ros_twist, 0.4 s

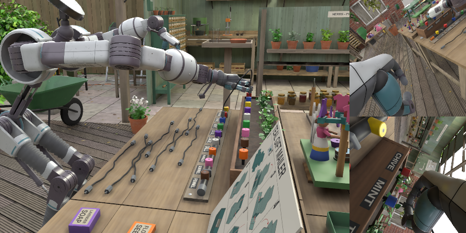R 1034 92 164, 89 -41 -20, 41 91 -2, 0, tips 25 43 134, 28 69 136, 9 55 79. L 541 597 233, -1 0 -100, -98 18 0, 9, tips 24 -37 133, 26 -79 135, 9 -54 93. Base. Camera 1034 -1515 499, -21 94 -28, 98 22 -1

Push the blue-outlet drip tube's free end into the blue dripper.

right_twist: {linear: {x: -0.001, y: -0.012, z: -0.012}, angular: {x: 0.00, y: 0.00, z: 0.00}}
right_gripper: {position: 0.000}
right_thumb: {thumb_x: 0.000, thumb_y: 0.000, thumb_z: 0.000}
right_index: {index_x: 0.000, index_y: 0.000, index_z: 0.000}
right_middle: {middle_x: 0.000, middle_y: 0.000, middle_z: 0.000}
left_twist: {linear: {x: 0.000, y: 0.000, z: 0.000}, angular: {x: 0.00, y: 0.00, z: 0.00}}
left_gripper: {position: 0.009}
left_thumb: {thumb_x: 0.000, thumb_y: 0.000, thumb_z: 0.000}
left_index: {index_x: 0.000, index_y: 0.000, index_z: 0.000}
left_middle: {middle_x: 0.000, middle_y: 0.000, middle_z: 0.000}
cmd_vel: {linear: {x: 0.000, y: 0.000}, angular: {z: 0.000}}
